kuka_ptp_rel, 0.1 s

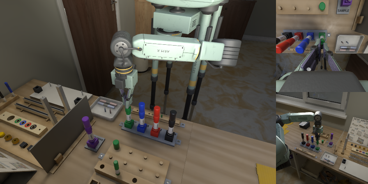R joints -65 107 74 115 67 97 114, 635 25 906, 0 0 -100, 21 -98 0, 5. Torso joints 561. Base. Camera 1020 357 1355, -64 -46 -62, -57 82 -2

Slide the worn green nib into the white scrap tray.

PTP_REL {A1 0.06, A2 0.09, A3 -0.13, A4 -0.20, A5 -0.13, A6 0.15, A7 0.06}
GRIP(0.1)
